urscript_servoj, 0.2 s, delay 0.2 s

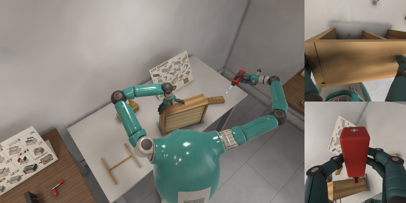R joints 33 102 -22 66 163 -62 77, 538 -541 323, 68 58 -45, -1 -61 -80, 35, tips 0 -26 145, 12 26 146, -12 26 146. L joints 116 53 -73 117 -73 79 10, 377 10 263, 4 -18 -98, 17 -97 19, 126, tips 0 92 134, 12 -90 135, -12 -91 136. Torso joints 451. Base. Camera -394 236 1403, 59 -7 -80, -14 -99 -2
servoj([0.5722, 1.7805, -0.3841, 1.1446, 2.8481, -1.0900, 1.3442]) # right
rq_move(185) # right
set_thumb([0.000, -0.026, 0.145]) # right
set_index([0.012, 0.026, 0.146]) # right
set_middle([-0.012, 0.026, 0.146]) # right
servoj([2.0321, 0.9171, -1.2800, 2.0366, -1.2761, 1.3774, 0.1831]) # left
rq_move(0) # left
set_thumb([0.000, 0.092, 0.134]) # left
set_index([0.012, -0.090, 0.135]) # left
set_middle([-0.012, -0.091, 0.136]) # left
set_torso([0.451])
set_base([0.000, 0.000, 0.0000])

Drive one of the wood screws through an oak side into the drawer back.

servoj([0.1753, 1.6460, 0.1326, 1.3647, 2.7035, -0.8587, 0.9442]) # right
rq_move(215) # right
set_thumb([0.000, 0.015, 0.123]) # right
set_index([0.012, -0.011, 0.128]) # right
set_middle([-0.012, -0.011, 0.128]) # right
servoj([2.0527, 0.9175, -1.2945, 2.0346, -1.2655, 1.3762, 0.1820]) # left
set_thumb([0.000, 0.089, 0.136]) # left
set_middle([-0.012, -0.091, 0.135]) # left
set_torso([0.449])
set_base([0.000, 0.000, 0.0003])
